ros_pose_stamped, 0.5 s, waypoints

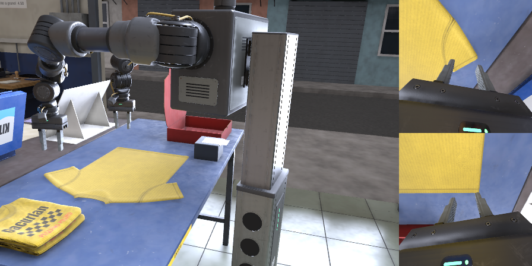R 594 -187 924, 0 0 -100, 92 38 -1, 44. L 632 172 921, 0 0 -100, 93 38 0, 50. Base. Camera -332 968 1331, 40 -87 -28, -90 -43 4
right_pose: {position: {x: 0.5943, y: -0.1868, z: 0.9239}, orientation: {x: -0.555, y: -0.832, z: 0.002, w: 0.001}}
right_gripper: {position: 0.0442}
left_pose: {position: {x: 0.6318, y: 0.1725, z: 0.9213}, orientation: {x: -0.558, y: -0.830, z: 0.001, w: 0.001}}
left_gripper: {position: 0.0502}
base: {forward: 0.0000, left: 0.0000, turn_left: 0.000}

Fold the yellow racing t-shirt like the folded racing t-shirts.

right_pose: {position: {x: 0.6169, y: -0.2026, z: 0.8157}, orientation: {x: -0.648, y: -0.762, z: 0.000, w: 0.001}}
left_pose: {position: {x: 0.6392, y: 0.1544, z: 0.8163}, orientation: {x: -0.648, y: -0.761, z: -0.002, w: 0.002}}
